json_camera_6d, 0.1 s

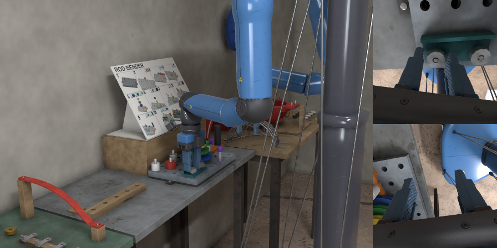R 235 24 1623, 3 97 23, 87 9 -49, 58. L 20 146 1460, 3 97 23, 70 -18 69, 34. Base. Camera 546, -2 -97 -23
{"right": {"position": [0.235, 0.024, 1.623], "rotation": [0.500, -0.216, 0.839, 0.866, 0.093, -0.492], "gripper": 0.058}, "left": {"position": [0.020, 0.146, 1.460], "rotation": [-0.710, -0.145, 0.689, 0.703, -0.182, 0.687], "gripper": 0.034}, "base": [0.000, 0.000, 0.000]}

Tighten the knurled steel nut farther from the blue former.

{"right": {"position": [0.235, 0.024, 1.623], "rotation": [0.500, -0.215, 0.839, 0.866, 0.093, -0.492], "gripper": 0.058}, "left": {"position": [0.020, 0.146, 1.460], "rotation": [-0.774, -0.127, 0.620, 0.632, -0.195, 0.750], "gripper": 0.041}, "base": [0.000, 0.000, 0.000]}
